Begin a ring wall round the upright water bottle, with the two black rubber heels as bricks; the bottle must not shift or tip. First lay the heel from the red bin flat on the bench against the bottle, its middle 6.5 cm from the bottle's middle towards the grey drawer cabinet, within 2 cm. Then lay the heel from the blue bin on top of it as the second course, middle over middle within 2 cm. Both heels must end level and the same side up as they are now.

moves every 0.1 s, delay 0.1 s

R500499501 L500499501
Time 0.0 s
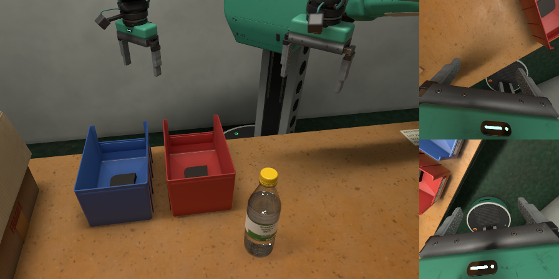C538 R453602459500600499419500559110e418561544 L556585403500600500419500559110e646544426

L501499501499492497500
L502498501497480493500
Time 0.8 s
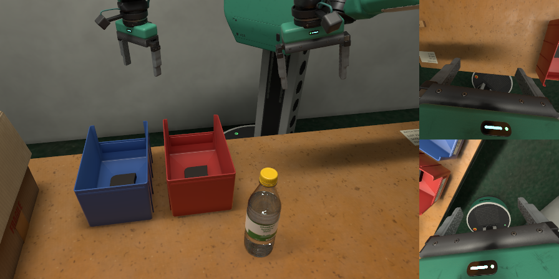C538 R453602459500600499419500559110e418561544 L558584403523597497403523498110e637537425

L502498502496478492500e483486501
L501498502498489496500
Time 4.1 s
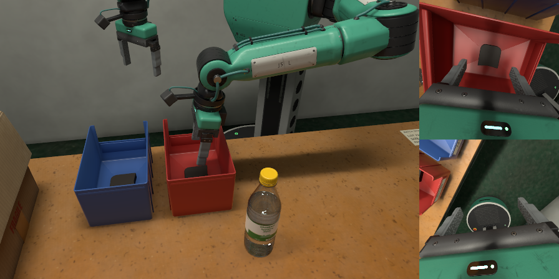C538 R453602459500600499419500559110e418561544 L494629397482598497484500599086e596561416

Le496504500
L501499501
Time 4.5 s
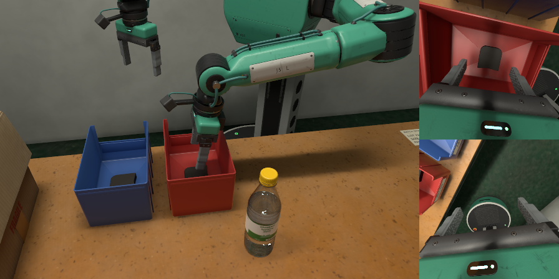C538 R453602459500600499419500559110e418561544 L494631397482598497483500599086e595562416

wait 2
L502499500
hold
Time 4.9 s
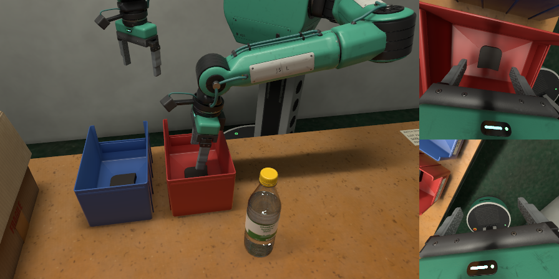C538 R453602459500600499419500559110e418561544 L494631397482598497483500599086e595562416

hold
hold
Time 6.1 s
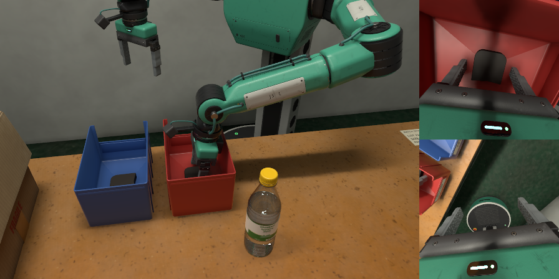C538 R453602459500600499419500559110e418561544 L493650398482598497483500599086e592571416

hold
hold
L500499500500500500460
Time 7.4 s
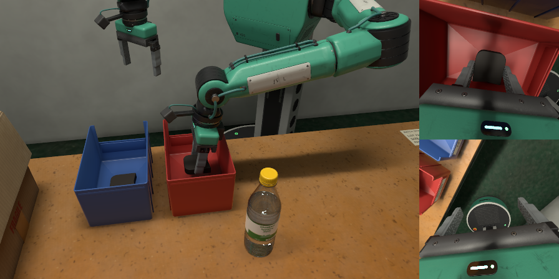C538 R453602459500600499419500559110e418561544 L493636397482598497483500599055e594564416

L518452480500501500500
L528460478e521485500
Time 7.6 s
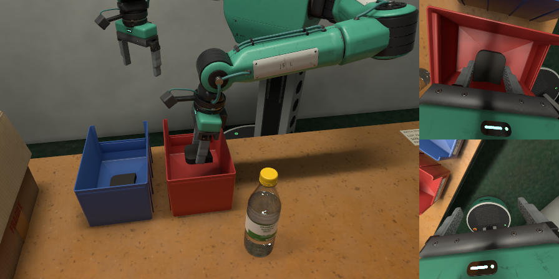C538 R453602459500600499419500559110e418561544 L495625394482598497483500599055e596560416

L538471478500502500500e529488500
L546481479
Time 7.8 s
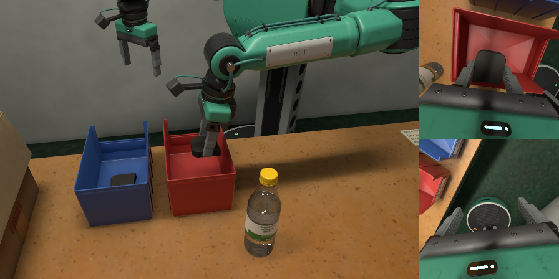C538 R453602459500600499419500559110e418561544 L501616389482598497484500599055e601557416

L551491480500502500500
L553498481500503500500
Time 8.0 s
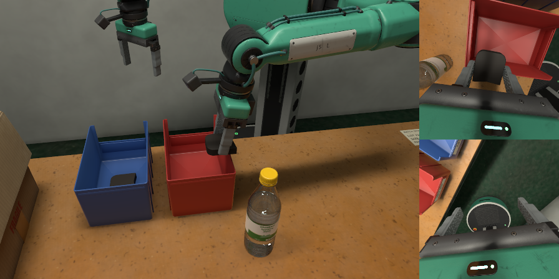C538 R453602459500600499419500559110e418561544 L510612384482598498485500599055e609555416

L552505481e538506503
L550510480500502499500e533506504
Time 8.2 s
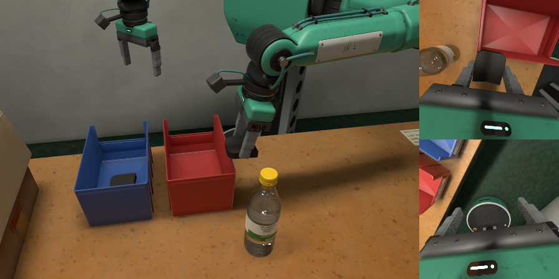C538 R453602459500600499419500559110e418561544 L521611380481598498488500599055e619556416

L547516478499502499500e529511504
L543522476499502500500e523513503
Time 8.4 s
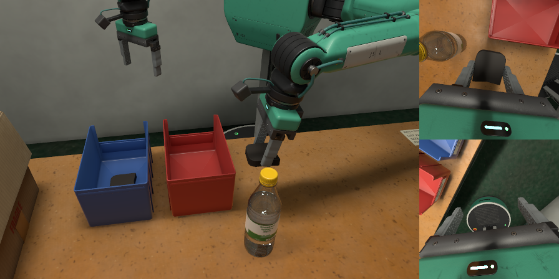C538 R453602459500600499419500559110e418561544 L532614376482598498489500599055e627557417

L536527472500502500500
L527531469500502500500
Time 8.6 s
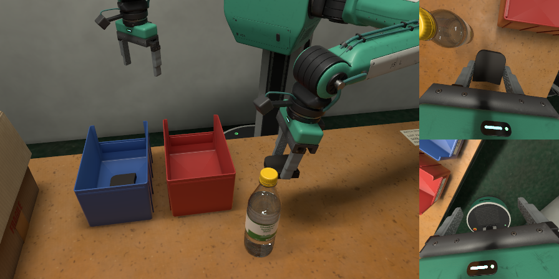C538 R453602459500600499419500559110e418561544 L541619370482598498490500600055e633560418

L518537468
L509539470
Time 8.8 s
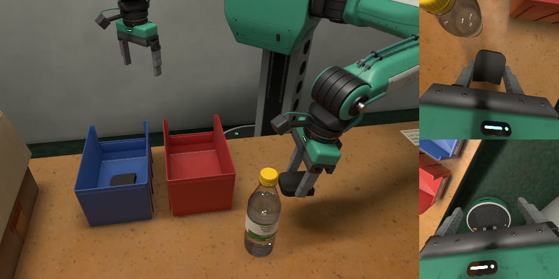C538 R454602459500600499419500559110e418561544 L548625363482598499492499600055e634563418

L502536475
L497531481e477516495
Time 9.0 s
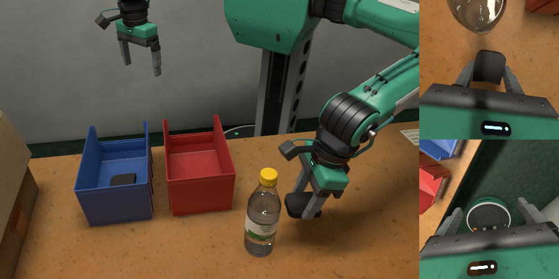C538 R453602459500600499419500559110e418561544 L550634357482598499493499600055e631568417

L495525489e478511495
L494519495
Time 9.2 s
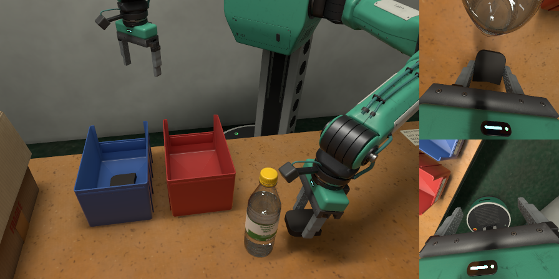C538 R453602459500600499419500559110e418561544 L550641352482598499492499600055e627571416

L496509498
hold
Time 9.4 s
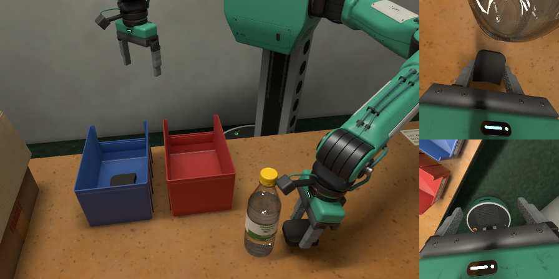C538 R453602459500600499419500559110e418561544 L549647350482598499492500600055e624573415

hold
hold
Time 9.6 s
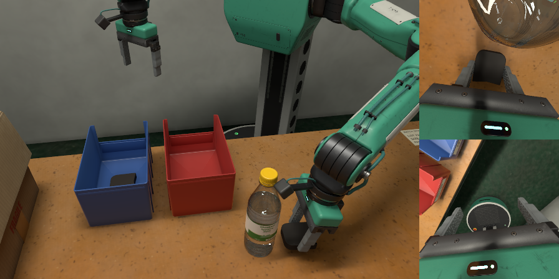C538 R453602459500600499419500559110e418561544 L548647350482598499492500600055e624573415

hold
L499498502
L498497502
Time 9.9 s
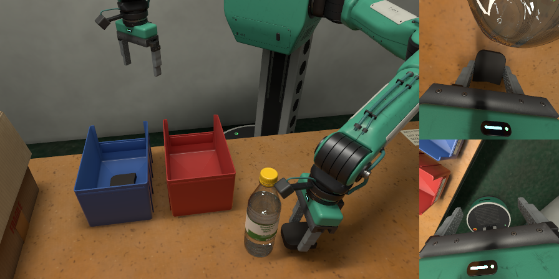C538 R453602459500600499419500559110e418561544 L548647350482598499492500600055e624573415

hold
hold
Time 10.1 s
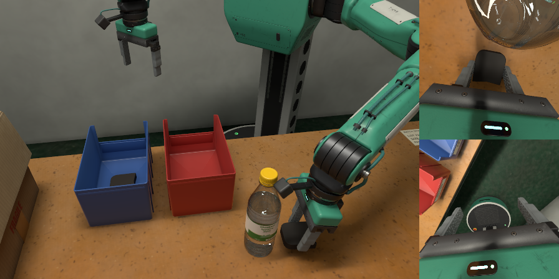C538 R453602459500600499419500559110e418561544 L548647350482598499492500600055e624573415

hold
L496501501
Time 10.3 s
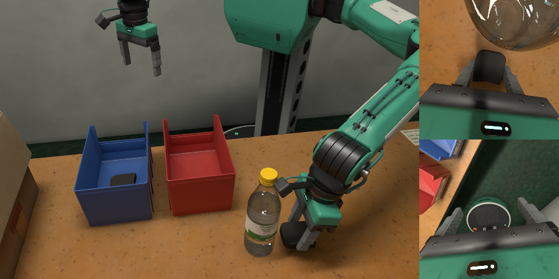C538 R453602459500600499419500559110e418561544 L548646350482598499492500600055e624573415

L493504501
L492507501
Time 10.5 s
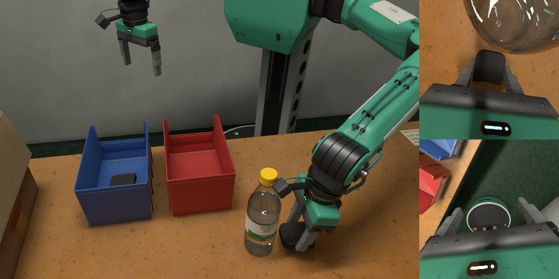C538 R454602459500600499419500559110e418561544 L547647350482598499492500600055e623573415

L494507501
L497506501
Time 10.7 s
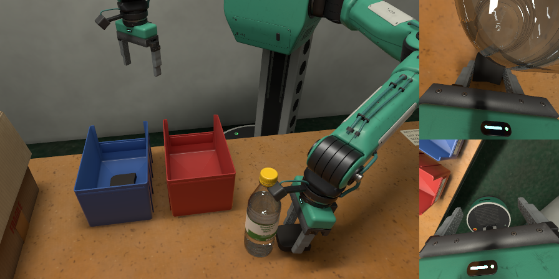C538 R453602459500600499419500559110e418561544 L545649350482598499492500600055e621574415

R500499502 L499505501
L500504501
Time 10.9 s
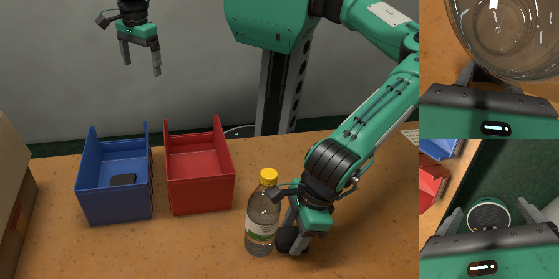C538 R453602459500600499419500559110e418561544 L545650350482598499492500600055e620575415

L500503501
hold
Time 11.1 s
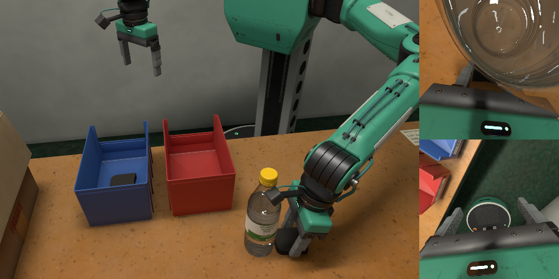C538 R453602459500600499419500559110e418561544 L545652350482598499492500600055e620576415

hold
hold
L500500502500501500530
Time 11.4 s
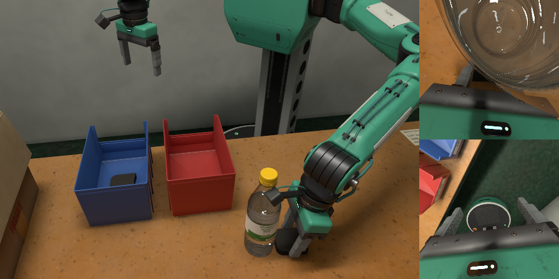C538 R453602459500600499419500559110e418561544 L545652350482598499492500600055e620576415

L500499502
L500498501499500500500
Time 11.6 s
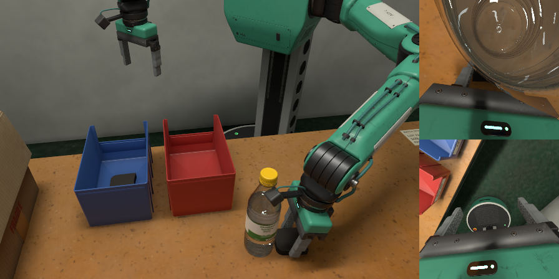C538 R453602459500600499419500559110e418561544 L545652350482598499493500600066e619576415

L500495502
L503484505
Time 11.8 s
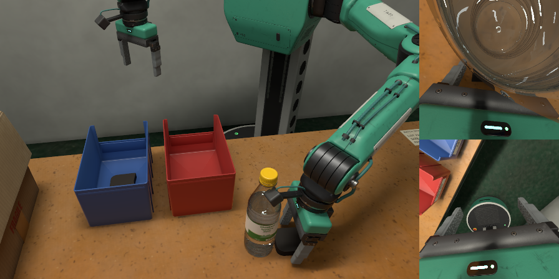C538 R453602459500600499419500559110e418561544 L545652350482598499493500600085e620576415

L505471510
Re501501498 L504460520e518480503
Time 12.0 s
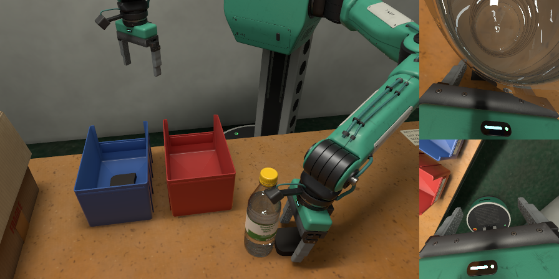C538 R453602459500600499419500559110e418561544 L545650351482598498493500600085e621575415

L501456530e520476504
L496456535
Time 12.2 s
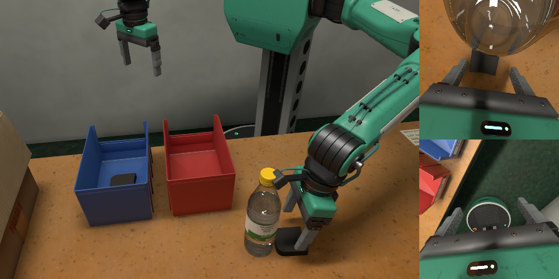C538 R453602459500600500419500559110e418561544 L546642354482598498493500600085e626571416

L491458537501499501500
L485461538
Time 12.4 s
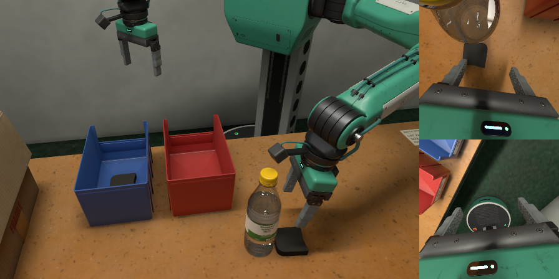C538 R453602459500600499419500559110e418561544 L546633361482598498493501600085e631566417

L479463537500499501500
L471465534500499502500e489484499
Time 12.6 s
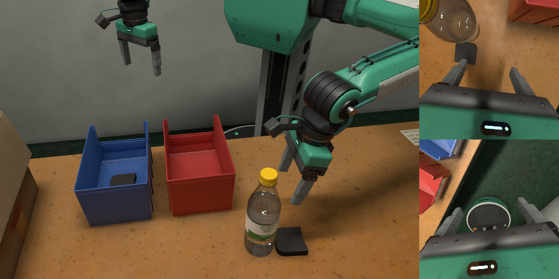C538 R453602459500600499419500559110e418561544 L543625369481598498492500600085e634563418

L465467531500498502500e482484498
L460470526500498502500e473486496
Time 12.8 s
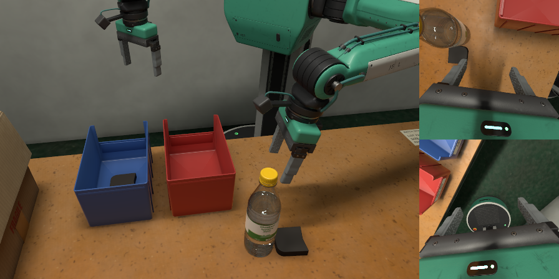C538 R454602459500600499419500559110e418561544 L537617376480598497491501600085e633560418

L455472522500498503500e468487496
L452476517500499503500
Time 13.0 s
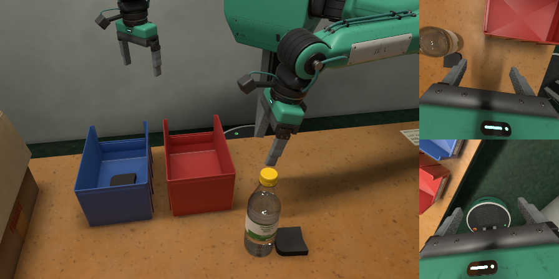C538 R453602459500600499419500559110e418561544 L529611381478598497489501599085e628556417

L450479514500498503500
L448482512500498503500
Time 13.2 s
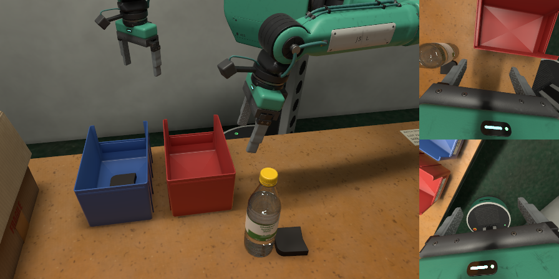C538 R453602459500600499419500559110e418561544 L519606385476597496488501599085e621554417

L447485510500498503500e451494500
L447489508500498502500e449494503
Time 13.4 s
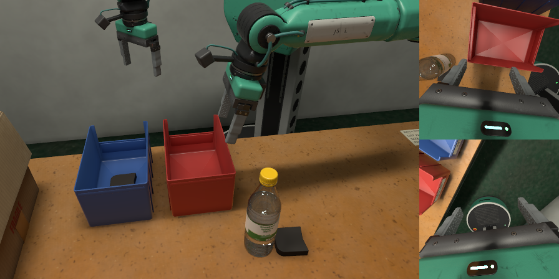C538 R453602459500600499419500559110e418561544 L508602387474597496486500599085e611552416

L446491507499498502500e446498505
L445496506499498503500e444501507
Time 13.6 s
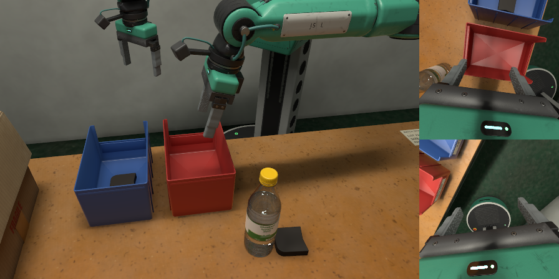C538 R453602459500600499419500559110e418561544 L496600388473596496485500599085e601551417

L445500505e445503511
L446505505499499502500
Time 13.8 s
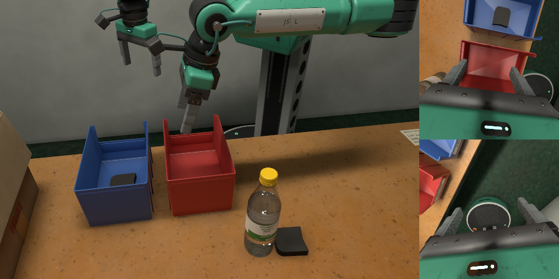C538 R453602459500600499419500559110e418561544 L485599390472596495483500599085e590550418

L447509505
L449516504
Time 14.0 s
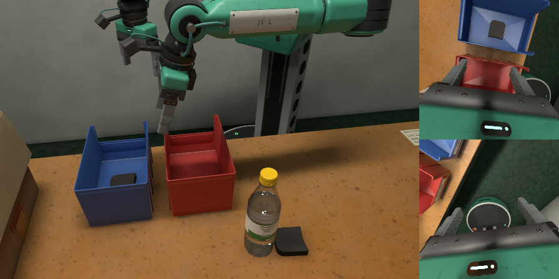C538 R453602459500600499419500559110e418561544 L473600391471596495483500599085e579551421

L452522504
L460528504
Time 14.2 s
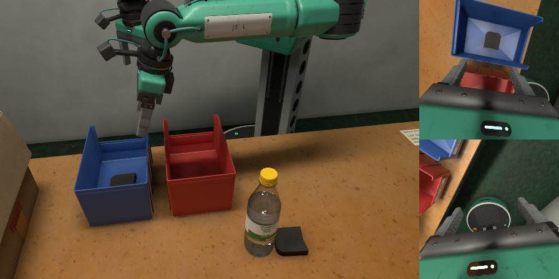C538 R453602459500600499419500559110e418561544 L462603391471595495483500598085e566554425

L469530503
L481528502
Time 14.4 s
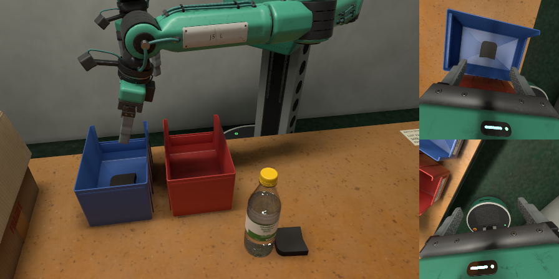C538 R453602459500600499419500559110e418561544 L452608392471595495483500598085e556559430

L491523501e483513512
L498514500e491507507
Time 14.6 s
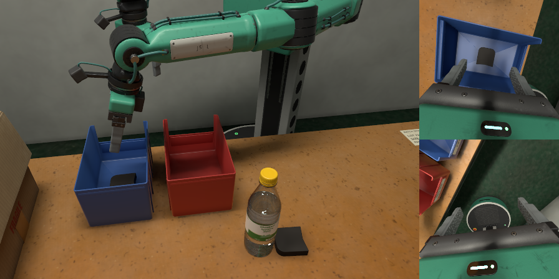C538 R453602459500600499419500559110e418561544 L447615393471595495483500598085e550563434

Le495505504
L502499501500500501500
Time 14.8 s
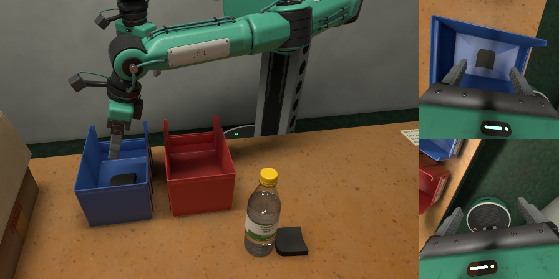C538 R453602459500600499419500559110e418561544 L446618393470595494483500598085e548564435

hold
L502499500
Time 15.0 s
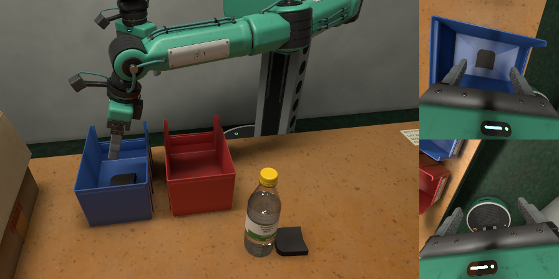C538 R453602459500600499419500559110e418561544 L446618393470595495483500598085e549565434

L502501500
L501511501
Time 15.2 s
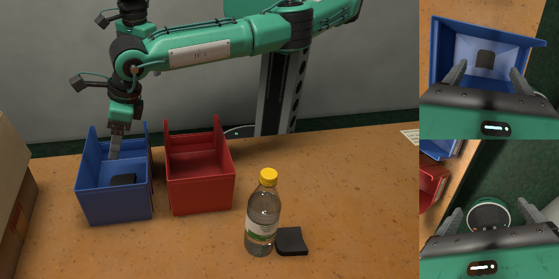C538 R453602459500600499419500559110e418561544 L446618393470595495483500598085e549565434

L501523502
L501535502
